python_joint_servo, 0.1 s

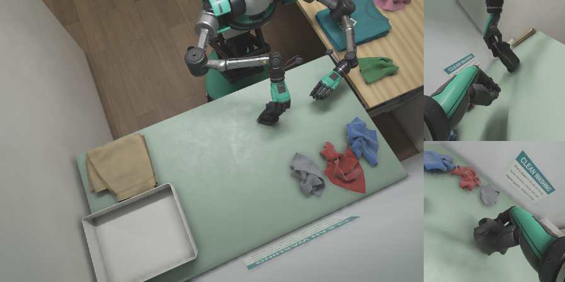R joints 110 42 -80 106 56 -85 68, 613 -117 145, 11 -1 -99, 99 -10 11, 8, tips 16 41 122, 20 64 125, 4 63 125, -13 59 122, -28 59 109. L joints 72 50 -54 92 122 -46 -56, 608 87 77, 19 -53 -83, -28 78 -57, 0, tips 13 -43 123, 22 -50 125, 3 -51 125, -12 -50 122, -27 -53 109. Torso joints 134. Base. Camera 944 -578 1206, -27 10 -96, 40 92 -2
right.servo_j([1.921, 0.741, -1.392, 1.856, 0.978, -1.491, 1.187])
right.gripper.move(0.008)
right.move_thumb(0.016, 0.041, 0.122)
right.move_index(0.020, 0.064, 0.125)
right.move_middle(0.004, 0.063, 0.125)
right.move_ring(-0.013, 0.059, 0.122)
right.move_little(-0.028, 0.059, 0.109)
left.servo_j([1.260, 0.881, -0.936, 1.603, 2.132, -0.804, -0.979])
left.gripper.move(0.000)
left.move_thumb(0.013, -0.043, 0.123)
left.move_index(0.022, -0.050, 0.125)
left.move_middle(0.003, -0.051, 0.125)
left.move_ring(-0.012, -0.050, 0.122)
left.move_little(-0.027, -0.053, 0.109)
torso.move(0.134)
base.move(0.000, 0.000, 0.000)

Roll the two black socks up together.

right.servo_j([1.950, 0.705, -1.368, 1.750, 1.003, -1.493, 1.119])
right.gripper.move(0.000)
right.move_thumb(0.019, 0.066, 0.109)
right.move_index(0.020, 0.044, 0.118)
right.move_middle(0.004, 0.053, 0.121)
right.move_ring(-0.012, 0.057, 0.122)
left.move_thumb(0.012, -0.045, 0.122)
left.move_index(0.022, -0.049, 0.126)
left.move_middle(0.004, -0.051, 0.126)
left.move_ring(-0.012, -0.051, 0.122)
